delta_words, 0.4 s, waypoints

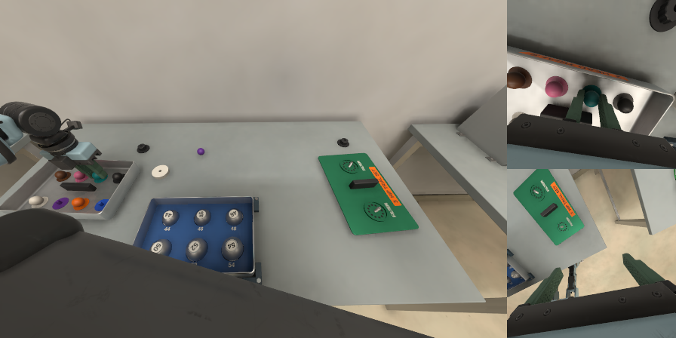R 461 138 105, 0 100 0, 97 0 -25, 110. L -510 439 333, 0 100 0, 100 0 -1, 26. Base. Camera 1288, 0 78 63, 100 0 0

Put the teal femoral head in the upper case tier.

R right 0 L down 3 tipaway 0 close 26 B500500500
